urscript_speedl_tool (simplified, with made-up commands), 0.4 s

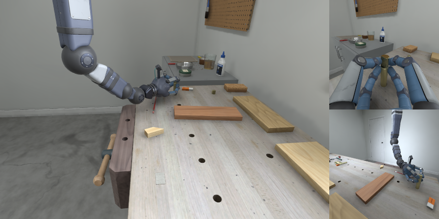R 57 297 852, 67 2 74, 54 67 -51, 20, tips 0 -18 145, 18 4 145, 2 19 145, -16 -3 144. Base. Camera 366, 1 47 88, 100 -2 0

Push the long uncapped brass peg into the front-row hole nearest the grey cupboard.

speedl(in_tool([-0.006, 0.005, 0.001, 0.00, 0.00, 0.00]), a=5)
rq_move(217)
set_thumb([-0.005, -0.043, 0.023])
set_index([0.060, 0.043, 0.035])
set_middle([0.037, 0.058, 0.035])
set_ring([-0.053, -0.040, 0.033])
set_base([0.000, 0.000, 0.000])
